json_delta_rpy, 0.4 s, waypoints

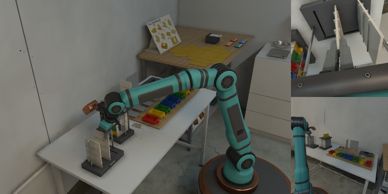R 790 314 185, 28 -8 -96, 36 93 2, 4. Base. Camera 349 1400 1045, 18 -86 -48, -98 -20 -2

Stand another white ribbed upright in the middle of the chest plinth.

{"arm": {"position": {"x": 4.4, "y": 2.3, "z": -10.4}, "rotation": {"roll": -0.7, "pitch": 1.0, "yaw": -0.3}, "grip": 0.00}, "base": {"forward": -0.1, "left": 0.0, "turn_left": 0.0}}
